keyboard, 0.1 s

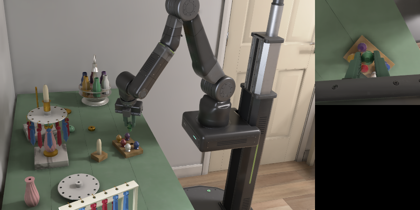R -79 756 1394, 5 97 25, 98 0 -20, 23. Base. Camera 867, 2 43 90, 100 -6 0

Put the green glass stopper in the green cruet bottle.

> a11 r9 w21 x23
